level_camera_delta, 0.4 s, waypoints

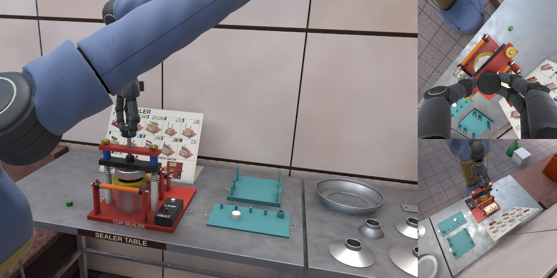R -245 356 1132, -1 100 3, -46 -3 89, 37, tips 0 -28 175, 15 31 177, -15 30 177. Base. Camera 659, 1 32 95, 100 -4 0

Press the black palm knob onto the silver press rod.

R499500500500500500503t500497500i500502500m500502500 B500500500
